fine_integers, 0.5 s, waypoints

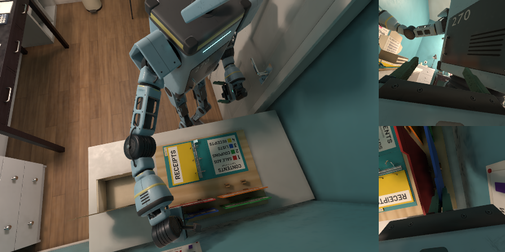R 518 -569 962, 16 26 -95, 84 -54 -1, 5. L 170 34 920, -41 -77 50, -84 53 13, 110. Base. Camera 445 -497 1795, -25 27 -93, 70 72 2
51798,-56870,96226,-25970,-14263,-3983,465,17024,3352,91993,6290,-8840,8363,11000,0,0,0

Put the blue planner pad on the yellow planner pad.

52400,-54402,113946,-26389,-8098,-7958,0,17013,3369,92001,6288,-8843,8366,11000,4,2,0
